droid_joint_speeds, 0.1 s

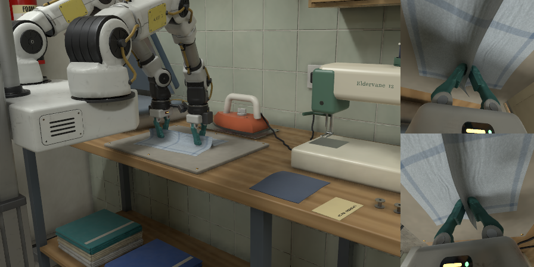R joints -14 66 10 76 -15 40 -68, 518 -10 30, 0 -1 -100, 99 14 0, 2. L joints 5 59 12 91 -19 32 -65, 501 149 31, 0 0 -100, -99 -13 0, 2. Torso joints 753. Camera -417 -912 395, 70 67 -25, 69 -73 -3

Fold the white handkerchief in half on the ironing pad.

[0.03, -0.19, 0.03, 0.10, 0.01, 0.09, -0.01, 1.00, 0.03, -0.20, 0.05, 0.09, 0.03, 0.12, -0.01, 1.00, 0.001]
